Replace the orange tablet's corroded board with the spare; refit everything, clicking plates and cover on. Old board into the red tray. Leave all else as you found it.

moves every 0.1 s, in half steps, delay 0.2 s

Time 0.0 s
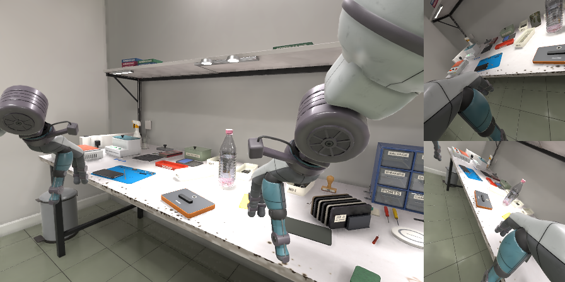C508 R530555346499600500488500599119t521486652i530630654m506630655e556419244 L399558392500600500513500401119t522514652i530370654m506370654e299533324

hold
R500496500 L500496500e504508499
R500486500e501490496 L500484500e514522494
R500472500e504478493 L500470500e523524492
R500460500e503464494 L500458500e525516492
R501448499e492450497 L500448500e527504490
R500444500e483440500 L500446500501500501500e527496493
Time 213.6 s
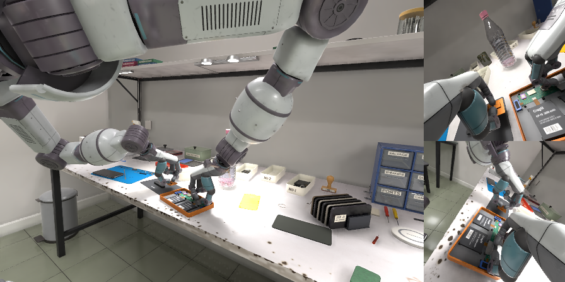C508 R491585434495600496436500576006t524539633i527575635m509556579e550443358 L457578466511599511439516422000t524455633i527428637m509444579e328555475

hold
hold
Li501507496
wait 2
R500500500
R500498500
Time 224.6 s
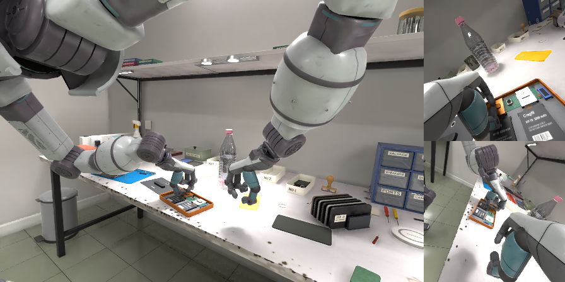C508 R524568404498600502443498582010t524536634i526580636m509554593e541432307 L475584451510599509439513422000t523455633i527429636m509444579e350562467

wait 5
L500504500
L500510500
L500514500t502494498
L500518500
R501502501 L500524500
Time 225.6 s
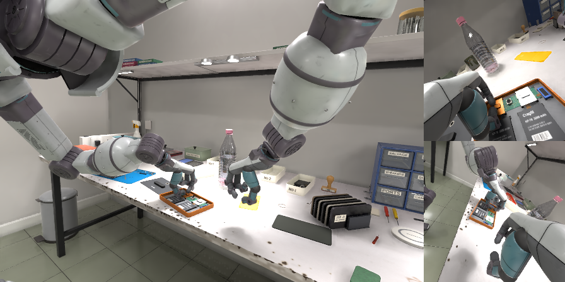C508 R524568404498600502443498582010t524536634i526580636m509554593e541432307 L475585451512599509439514422000t523455632i527429636m509444579e349562467

L500528500
L500530500
L500532500500498503500
L501526501
L501520501e500498503
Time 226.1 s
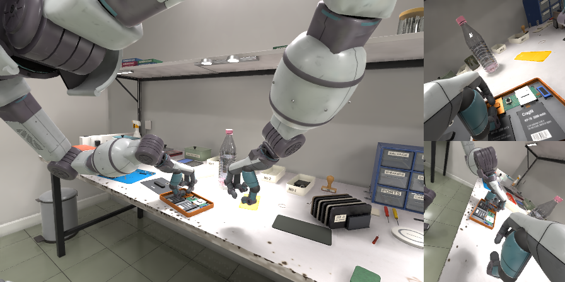C508 R524568404499600502443498582010t524536634i526580636m509554593e541433307 L475585451512599509439515422000t523454631i527428635m509444579e348562466

L500510503
L500504503
L500500500
L500498500
L500496500
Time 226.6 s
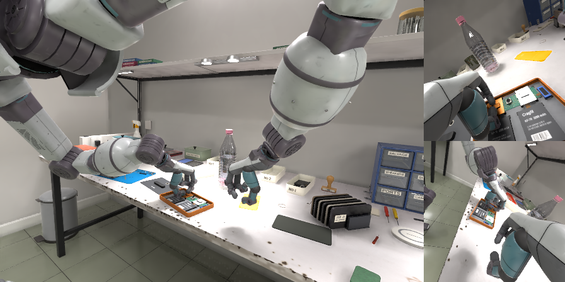C508 R524568404498600502443498582010t524536634i526580636m509554593e541433307 L475585451511599509439514422000t523455632i527428636m509444579e349562467

L500494500
hold
hold
hold
hold
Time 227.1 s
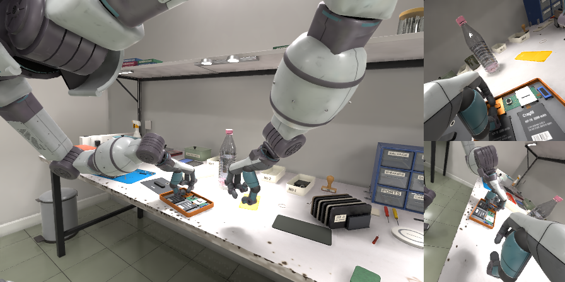C508 R524568404498600502443498582010t524536634i526580636m509554593e541432307 L475584451511599509439514422000t523455633i527429636m509444579e349562467

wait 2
L500502500
L500504500t501495498i501505497
Lt500498499i500502499
Lt500501500i500499500
hold
Lt500502500
Lt500503500i499496499m500501503
Lt501503500m500501507
Li500497499m500500507
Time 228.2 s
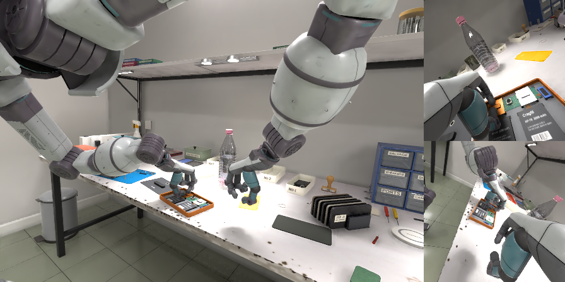C508 R524568404498600502443498582010t524536634i526580636m509554593e541432307 L475585451511599509439514422000t523456633i527428637m509444579e349562467

Li500499500m500501506
L500496500
L500488500
L500478500m500500502
L497472503t500502501i500499500m500500503
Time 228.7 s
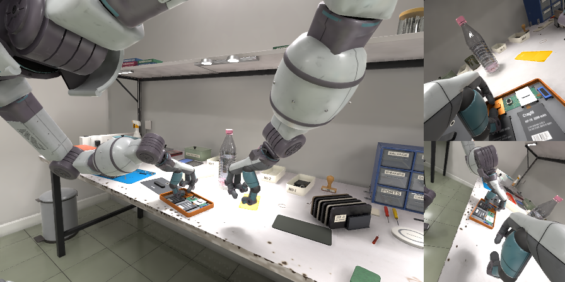C508 R524568404498600502443498582010t524536634i526580636m509554593e541432307 L475584451511599509440514422003t524458633i526424636m509446587e349562467

L482474513499502501500t500503501i500497500m500500504e490488518
L460480525497502503500t500503500e466484525
L439488538496500504500m500500502e441482528
L425492549494500506500m500500502e424478528
L418494554494502508500e412474528
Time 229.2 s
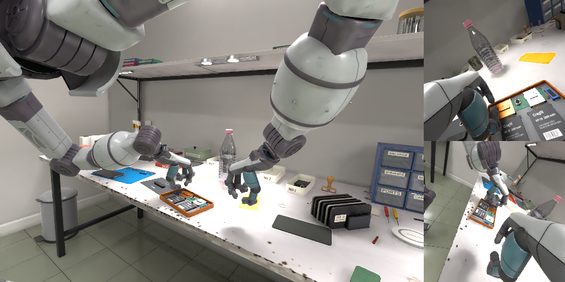C508 R524568404498600502443497582010t524536634i526580636m509554593e541433307 L470578454510599508439512422007t524461633i526422636m509446591e347560470

L415494554494502508500e409470525
R500500500 L419496552496502507500e409468523
L425500549496500507500e417468518
L443510537496500504500e434476510
L462522524497500503500
